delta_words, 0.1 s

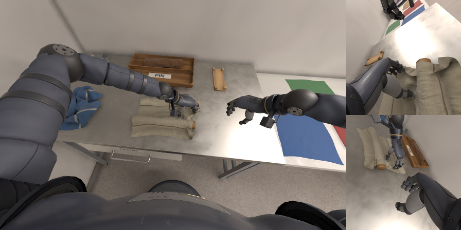R 266 483 298, 0 100 0, -63 0 78, 44, tips 15 17 124, 21 76 126, 4 76 125, -12 77 121, -27 79 109. L 74 588 388, 6 100 1, -96 6 -27, 62, tips 14 -9 126, 20 -84 126, 4 -88 125, -13 -86 121, -27 -87 110. Base. Head 6 57. Camera 1466, 0 84 54, 100 0 0

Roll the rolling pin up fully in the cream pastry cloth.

R right 0 open 1t500500500i500500500m500500500r500500500l500500500 L right 3 down 1 away 1 open 5t501504499i501498500m500501500r500503500l499502499 B500500500 E500500
